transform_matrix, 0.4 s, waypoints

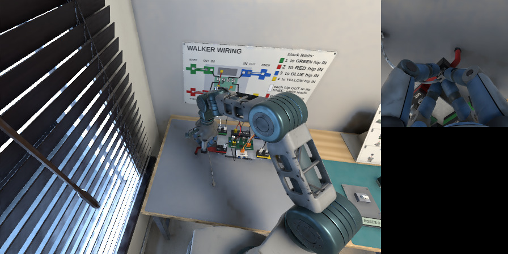R 528 209 112, -1 0 -100, 100 5 -1, 11, tips 0 -24 159, 13 0 159, 0 6 154, -15 0 160. Base. Camera 16 178 804, 65 13 -75, 19 -98 0
matrix: -0.054 0.999 -0.005 0.528 0.999 0.054 -0.003 0.209 -0.003 -0.006 -1.000 0.112; gripper: 0.011; thumb: 0.000 -0.024 0.159; index: 0.013 0.000 0.159; middle: 0.000 0.006 0.154; ring: -0.015 0.000 0.160
base: 0.000 0.000 0.000

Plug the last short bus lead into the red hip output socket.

matrix: -0.049 0.999 -0.001 0.531 0.999 0.049 -0.002 0.208 -0.002 -0.001 -1.000 0.110; gripper: 0.000; thumb: 0.000 -0.009 0.154; index: -0.004 0.000 0.150; middle: 0.000 0.001 0.151; ring: 0.005 0.000 0.150
